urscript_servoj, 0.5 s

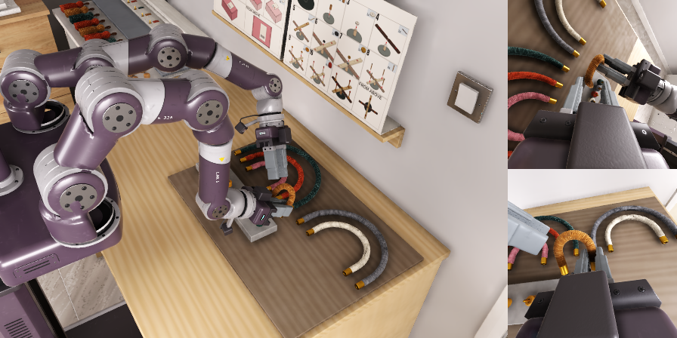R joints 1 37 57 90 1 -63 -4, 515 -197 95, 85 -2 -53, 1 -100 5, 15. L joints -18 84 -15 58 -134 -62 111, 543 -122 140, -21 -61 -77, -82 -32 48, 36. Torso joints 764. Base. Camera 36 -864 973, 37 64 -67, 86 -50 0
servoj([0.0107, 0.6487, 1.0022, 1.5725, 0.0151, -1.0987, -0.0639]) # right
rq_move(215) # right
servoj([-0.3205, 1.4649, -0.2633, 1.0195, -2.3325, -1.0904, 1.9445]) # left
rq_move(158) # left
set_torso([0.764])
set_base([0.000, 0.000, 0.0000])

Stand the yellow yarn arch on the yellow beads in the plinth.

rq_move(255) # right
servoj([-0.3333, 1.5372, -0.2641, 0.9216, -2.3321, -1.1014, 1.9580]) # left
